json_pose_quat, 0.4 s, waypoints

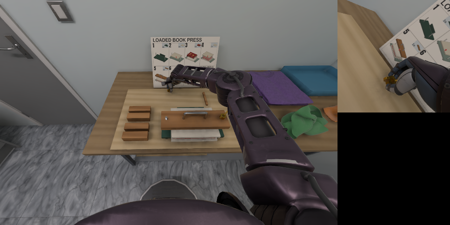R 678 -22 47, 0 0 -100, 96 29 0, 16, tips 12 23 105, 20 51 106, 5 52 105, -8 33 50, -18 33 45. Base. Camera 127 -3 530, 60 -1 -80, -2 -100 0
{"arm": {"position": [0.678, -0.022, 0.047], "rotation": [0.003, 0.597, 0.802, -0.001], "gripper": 0.016, "thumb": [0.012, 0.023, 0.105], "index": [0.020, 0.051, 0.106], "middle": [0.005, 0.052, 0.105], "ring": [-0.008, 0.033, 0.050], "little": [-0.018, 0.033, 0.045]}, "base": [0.000, 0.000, 0.000]}

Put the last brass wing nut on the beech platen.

{"arm": {"position": [0.590, -0.014, 0.094], "rotation": [-0.002, 0.593, 0.805, 0.000], "gripper": 0.000, "thumb": [0.015, 0.041, 0.098], "index": [0.018, 0.040, 0.102], "middle": [0.005, 0.045, 0.102], "ring": [-0.008, 0.034, 0.048], "little": [-0.018, 0.034, 0.044]}}
